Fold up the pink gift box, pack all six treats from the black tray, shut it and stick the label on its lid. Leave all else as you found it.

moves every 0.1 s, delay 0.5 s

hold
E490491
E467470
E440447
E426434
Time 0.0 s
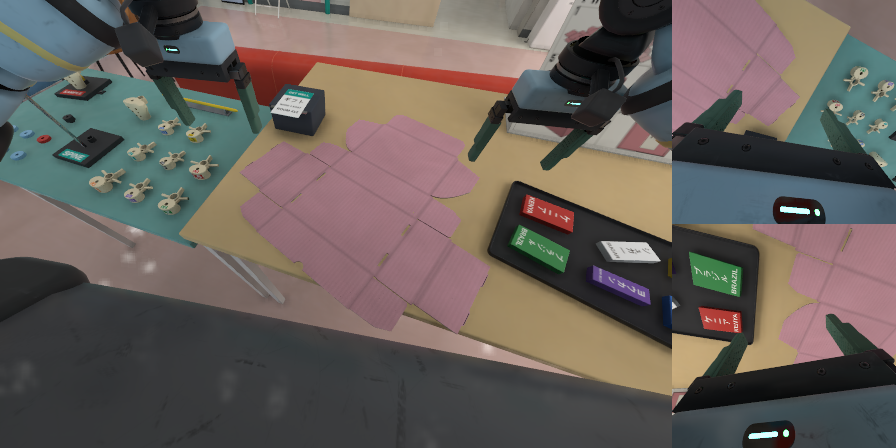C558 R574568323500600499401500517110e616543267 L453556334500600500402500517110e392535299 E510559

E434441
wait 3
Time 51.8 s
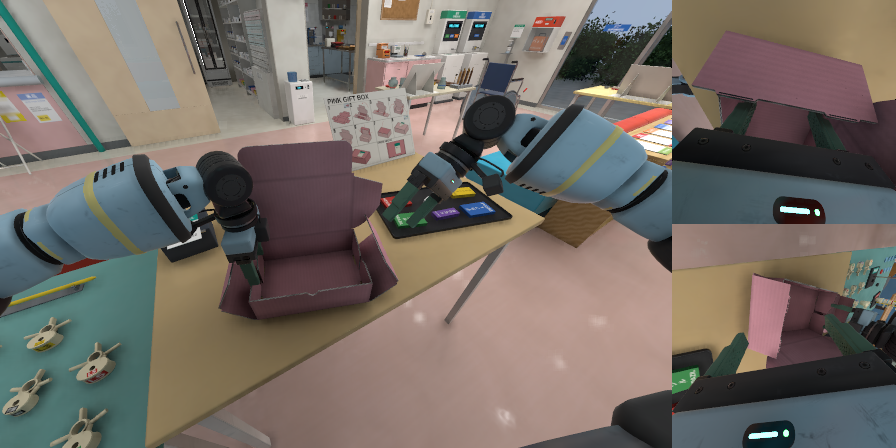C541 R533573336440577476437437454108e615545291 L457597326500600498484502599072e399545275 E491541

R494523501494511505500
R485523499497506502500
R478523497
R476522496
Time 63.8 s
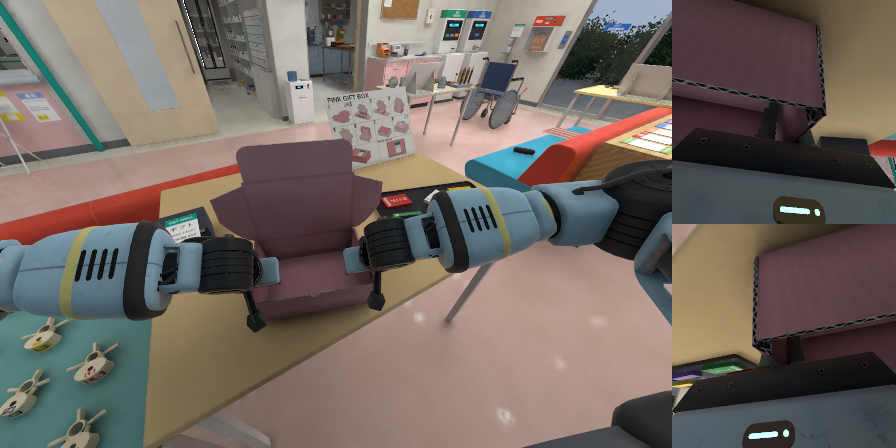C541 R515611336491587548402500480008e594539302 L457608326490586550402500481017e392542270 E491541

L503503499499501500495
hold
L503503499499501499500
R499499501502501498510 L503503499499501502510e506496504
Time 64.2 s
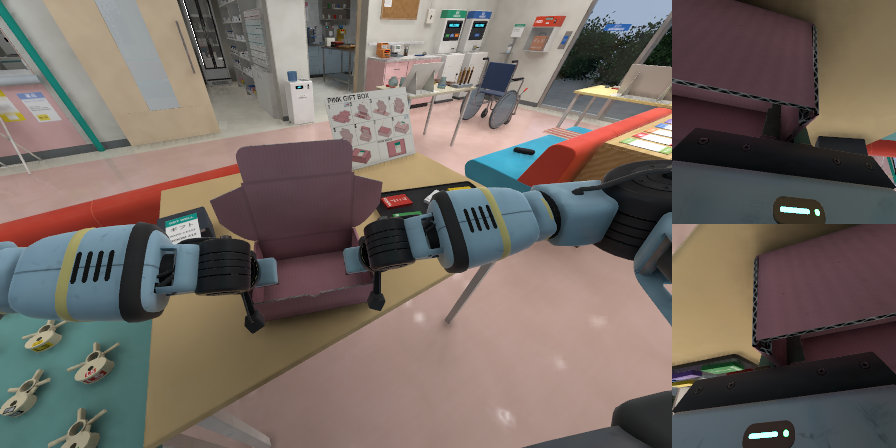C541 R516611336491587548402500480008e594539302 L456609326490586550402500481009e392542270 E491541

R501500501503501492505 L501503499498501508505
R503501502504501487506 L498504499497500513506
R505503501503501485500 L495504499497500514500
R503506501502501488497e478495506 L496507499497500512497
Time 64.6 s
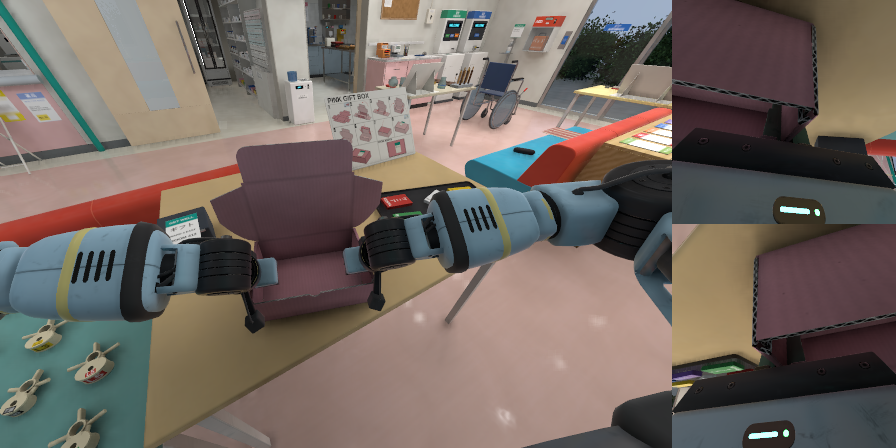C541 R516611336491587548402500480008e594539302 L456609325490586550402499481009e392542270 E491541

R501512500 L497513499498499507497
R499518500 L499519500
R499525500500501498508 L500526500
R499527500 L500527500
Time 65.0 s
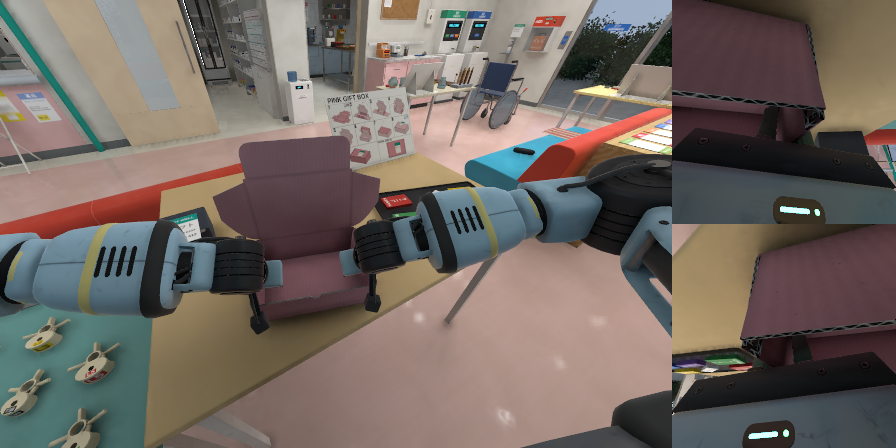C541 R517611336503586551403515481020e587537304 L456609325478585547403485482020e398540274 E491541

R499526500501501498508 L500526500499501502508e508509504
L500525501500501503500
R499522501503501498508 L500523501501501503508
hold
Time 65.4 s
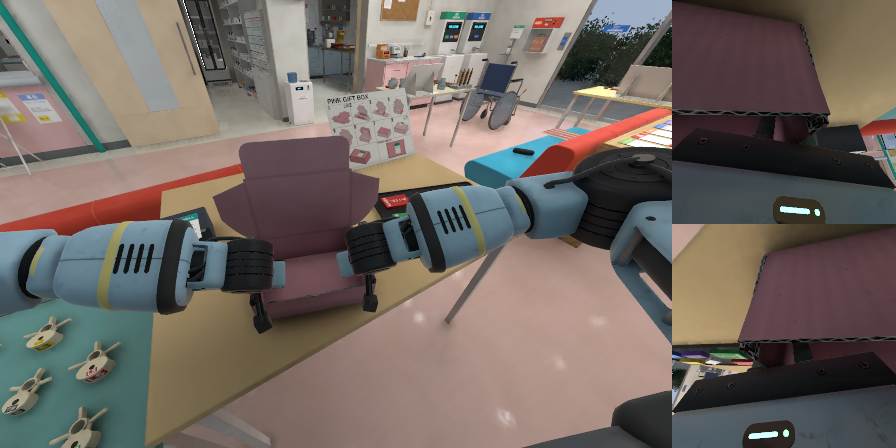C541 R517612338506585552404518481021e585537306 L455610326475585547404481481021e399541276 E491541

hold
hold
hold
R497515502503501504505 L501517502503500497518
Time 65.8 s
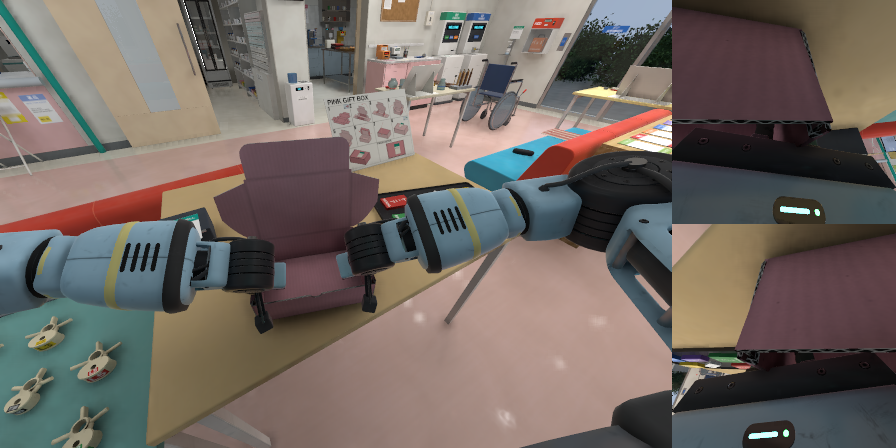C541 R517613337507587549404519481023e585538306 L455611326475586544403481482022e399541277 E491541

R496510502502501510500 L502512503505500492500
R495505502502500513505 L501505503506499490500
R496501501501499512505 L500498503506499490500
R498501501502499508505 L499479502505500493500
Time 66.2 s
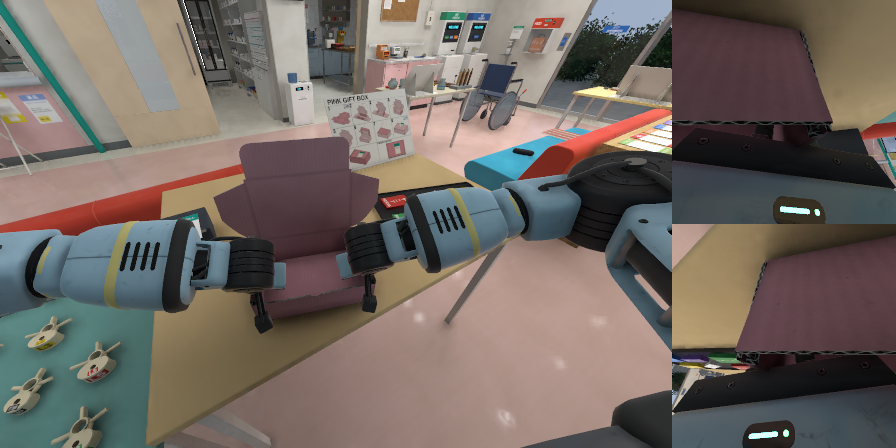C541 R517613337507587549404519481023e585538306 L455611326475586544403481482022e399541277 E491541

R499502501502499503505 L498459502e490476492
R500503500501499501505 L498466501e496480496
R501504500501500500505 Le498492498
R501504501501500500505 L499500500
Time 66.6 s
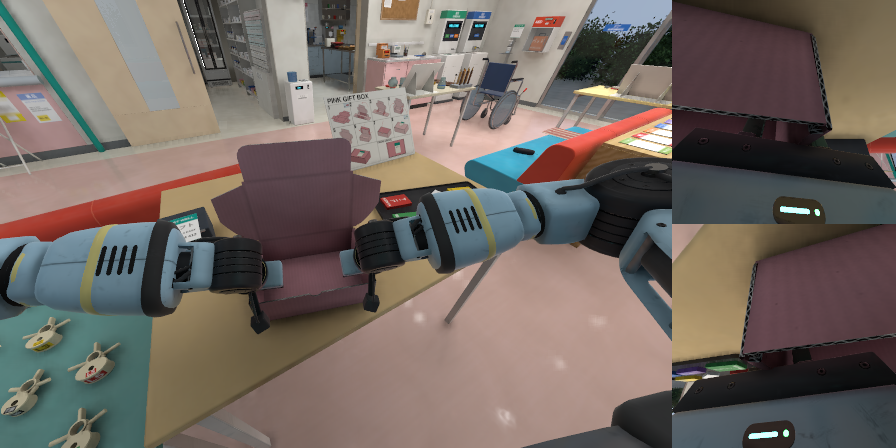C541 R515612336494588547402503482016e592539303 L457610325489588546402497481040e394542272 E491541

hold
L500502500
R500500500500500500500 L500500501
hold
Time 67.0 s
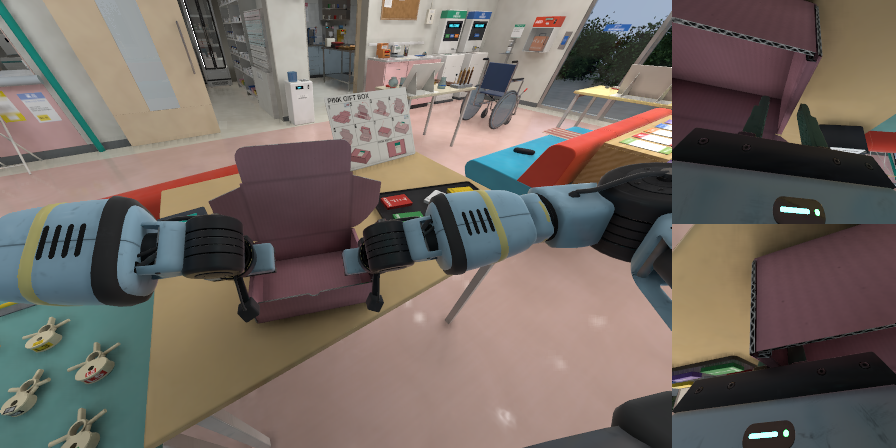C541 R515612336490587548402500481010e593540302 L456599325491587549402500482040e391535269 E491541

hold
hold
hold
R501493500 L490482487495500499500
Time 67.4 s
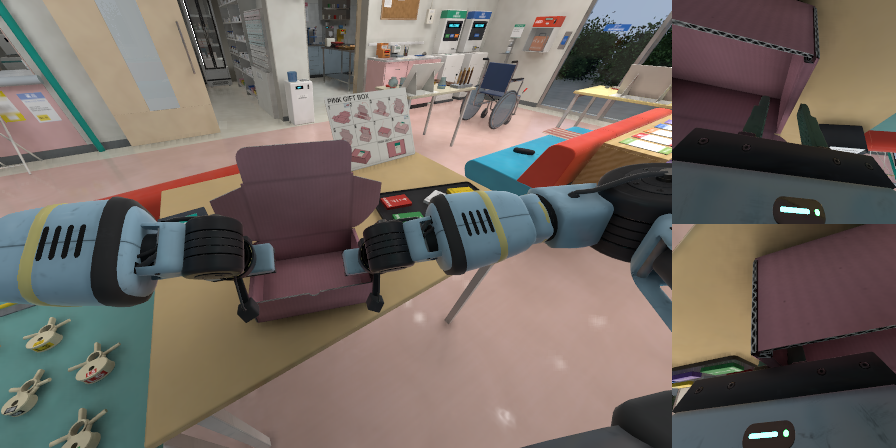C541 R515612336490587548402500481009e594540302 L456599325491587549402500482040e391535269 E491541

R500487502501501500500 L479466475490500498500
R496486511501502500500 L470470466489500498500
R493491521 L466484461488501498500e468491466
R491493528500501500500 L464491460488501498500e469493463
R492493526500501501500 L463491460488500498500
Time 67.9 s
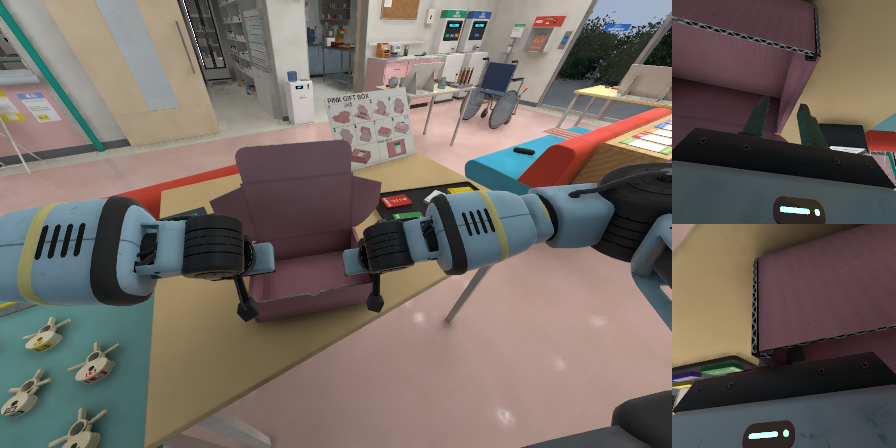C541 R515611335490587548402500481009e594539302 L455596323491588547402500482040e389534267 E491541

R495495516 L463490459488500498500
L463490459488500498500
L463491459488500498500
L464490459488501498500
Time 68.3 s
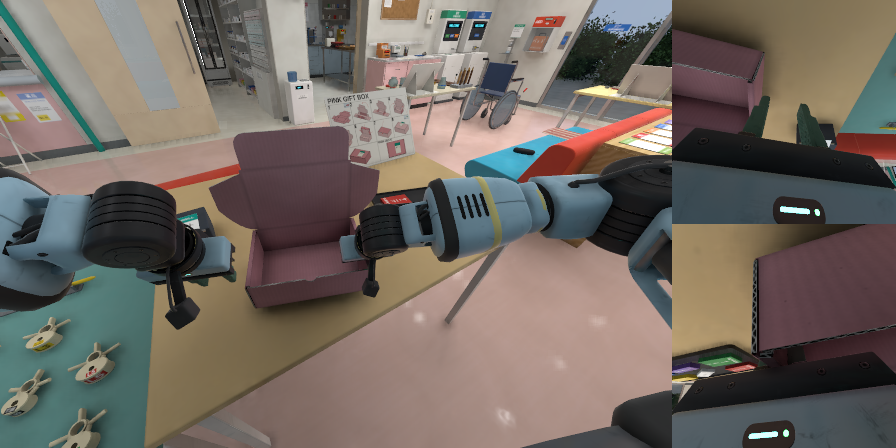C541 R513607344492587549401501483009e590537303 L441586307495595532401500483040e376528253 E491541

L464490459488501498500
L466491462489500499500
L478494476492500499500e494501475
hold
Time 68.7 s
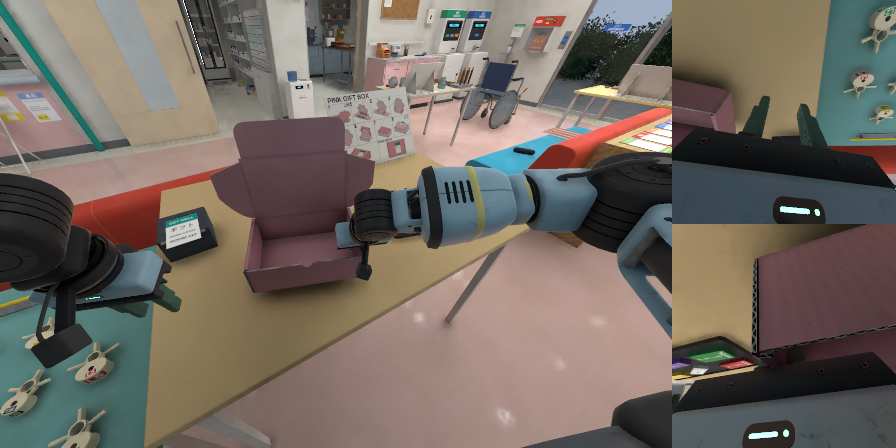C541 R512605348492587549401500483009e589537304 L425582290498599515401500483040e365530235 E491541

hold
hold
hold
hold
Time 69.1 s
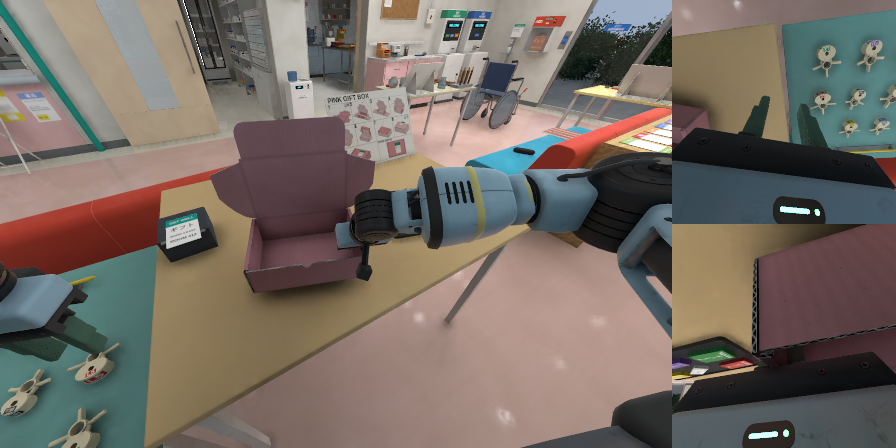C541 R512605348492587549401500483009e589537304 L412578275501600500401501484040e360532219 E491541

R500500499 L499500499
R499500499 L499500498
R499500499
hold
hold
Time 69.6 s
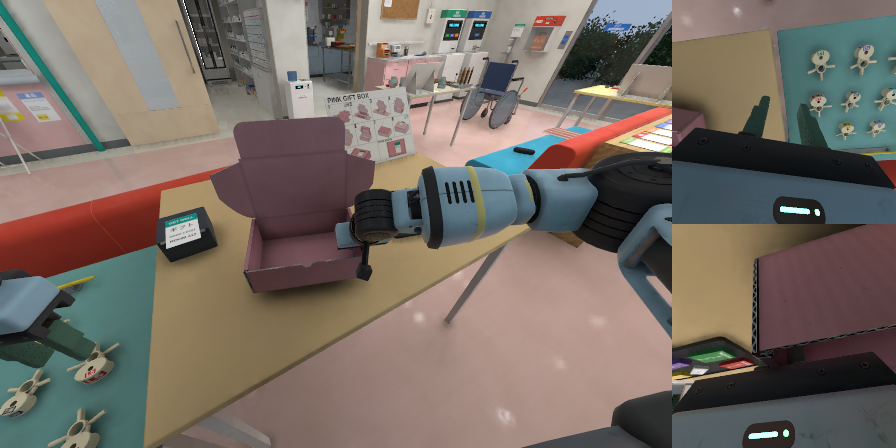C541 R512605348492587549401500483009e589537304 L412578275500600500401500484040e360532219 E491541

B500499501
B501497502
B502493504
B504489507
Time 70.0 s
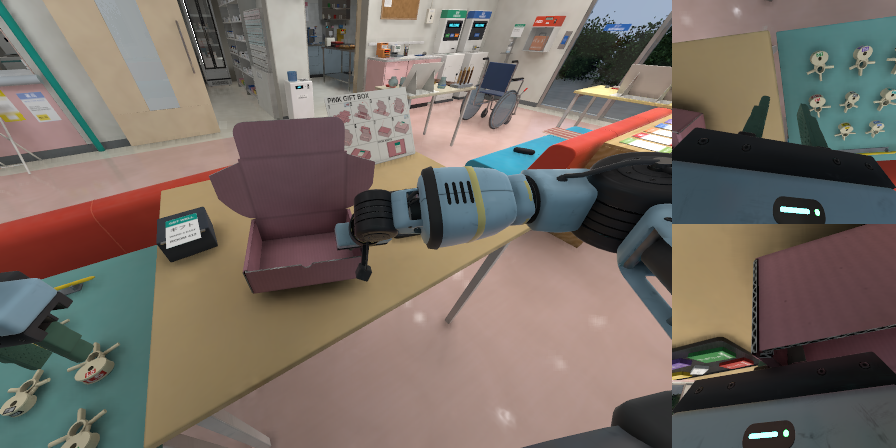C541 R511605347492587549401500483009e589537304 L412578275500600500401500484040e359532218 E491541

B505485510
B506482512
B508479513
B509476515
B509473517
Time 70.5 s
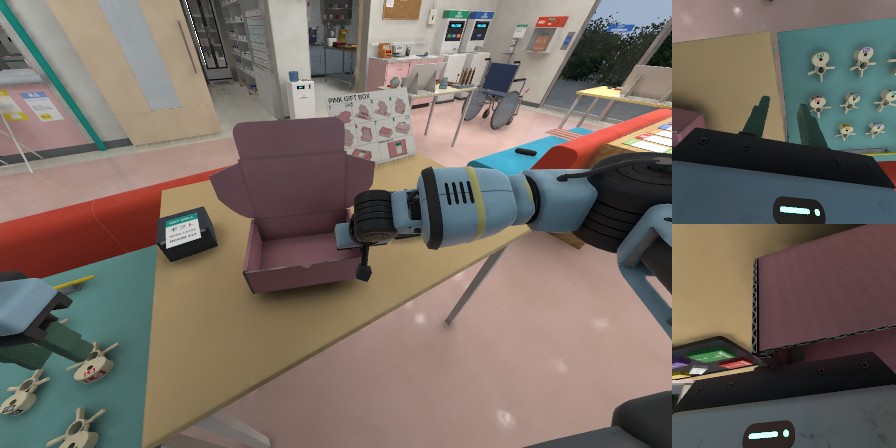C541 R512605347492587549401500483009e589537304 L412578275500600500401500484040e360532218 E491541

B510471519
B511469521
R500500500 B512466522
B513464523
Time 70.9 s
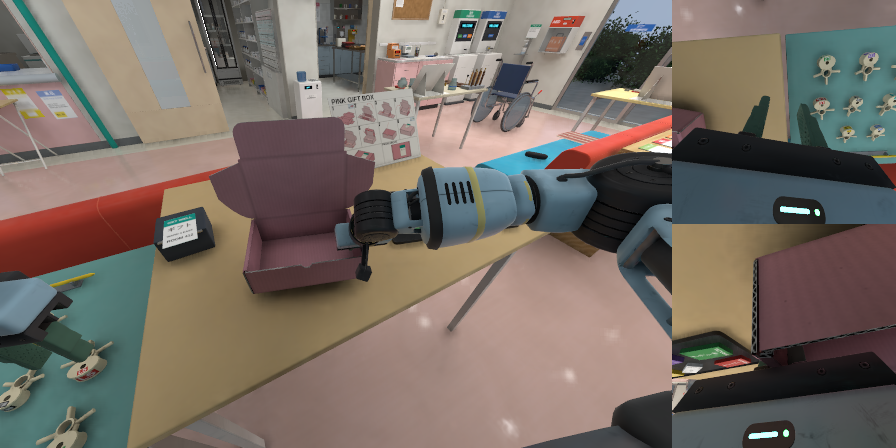C541 R511605347492587549401500483009e589537304 L412578275500600500401500484040e360532218 E491541

B514463524
B514463524
B514462525
B513462525
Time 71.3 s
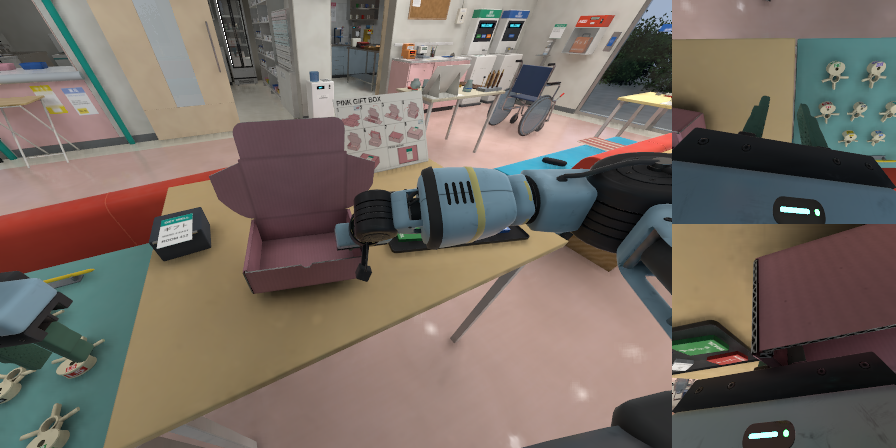C541 R512605347492587549401500483009e589537304 L412578275500600500401500484040e360532218 E491541

B513462525
B514462524
B514462524
B513464524
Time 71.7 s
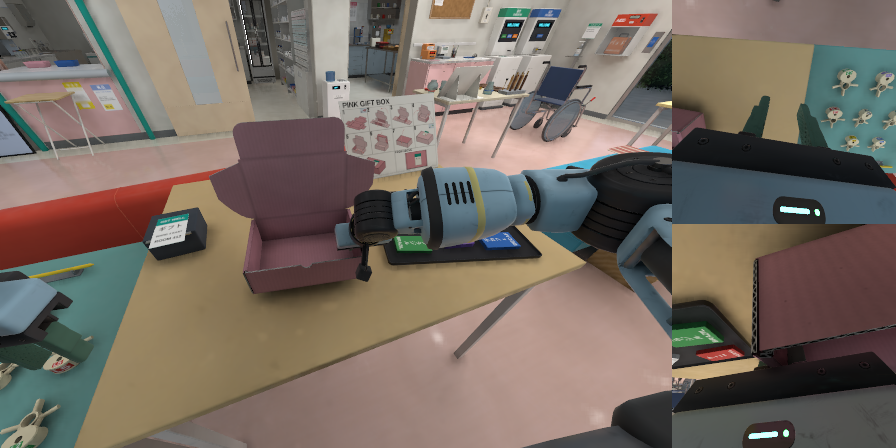C541 R512605347492587549401500483009e589537304 L412578275500600500401500484040e359532218 E491541

B512466523
B512467521
B511469520
B510472518
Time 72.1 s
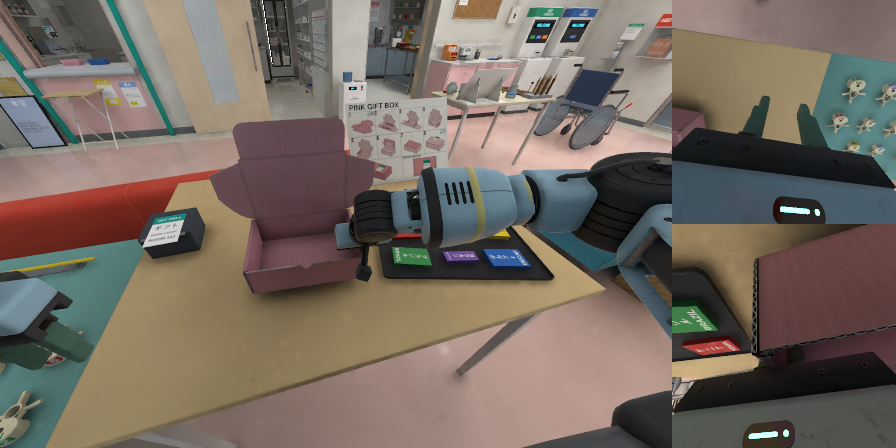C541 R511605347492587549401500483009e589537304 L412578275500600500401500484040e359532218 E491541

B509475516
B508478514
B506481513
B505484511
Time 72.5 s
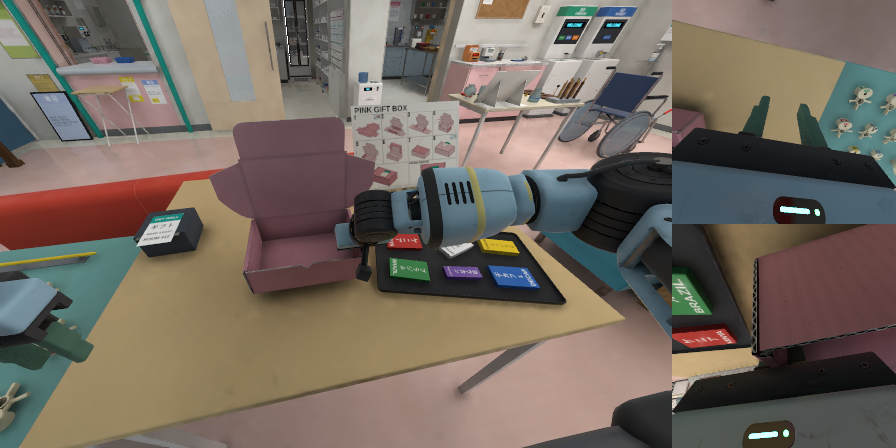C541 R511605347492587549401500483009e589537304 L412578275500600500401500484040e359532218 E491541

B504487508
B503491506
B502495503
hold
